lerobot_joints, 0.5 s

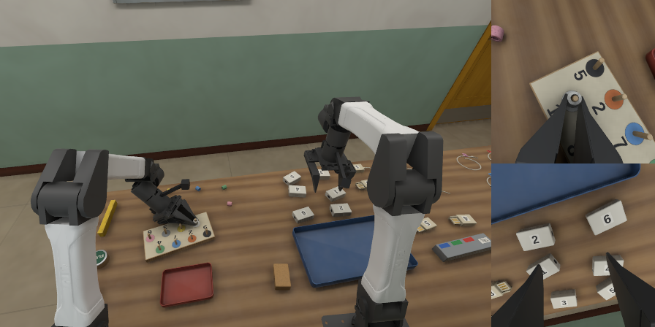R joints 0 23 77 79 89 0, 395 -296 919, 1 2 -100, 0 100 2, 75. L joints 7 33 100 59 50 72, 372 118 831, -24 -62 -75, -93 36 1, 15. Camera -76 -7 1453, 75 -6 -66, -8 -100 0
{"right_j1.pos": 0.0, "right_j2.pos": 23.1, "right_j3.pos": 77.1, "right_j4.pos": 79.0, "right_j5.pos": 88.7, "right_j6.pos": 0.2, "right_grip.pos": 100, "left_j1.pos": 7.2, "left_j2.pos": 33.2, "left_j3.pos": 100.2, "left_j4.pos": 59.0, "left_j5.pos": 50.1, "left_j6.pos": 71.8, "left_grip.pos": 19}

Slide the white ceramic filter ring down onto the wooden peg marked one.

{"right_j1.pos": 0.0, "right_j2.pos": 23.1, "right_j3.pos": 77.1, "right_j4.pos": 79.0, "right_j5.pos": 88.7, "right_j6.pos": 0.2, "right_grip.pos": 100, "left_j1.pos": 7.2, "left_j2.pos": 32.9, "left_j3.pos": 100.5, "left_j4.pos": 58.7, "left_j5.pos": 50.2, "left_j6.pos": 72.1, "left_grip.pos": 33}
